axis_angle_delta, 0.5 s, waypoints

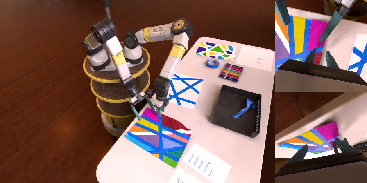R 564 130 52, 62 34 -71, -48 88 0, 110. L 570 229 43, 0 0 -100, -68 74 0, 40. Camera 1220 3 929, -71 9 -70, 19 98 -7

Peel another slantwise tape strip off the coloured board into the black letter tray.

right position: -0.4 -0.6 -4.5
left position: 0.1 -0.1 -0.1; rotation: -0.76 0.40 0.52 0.1
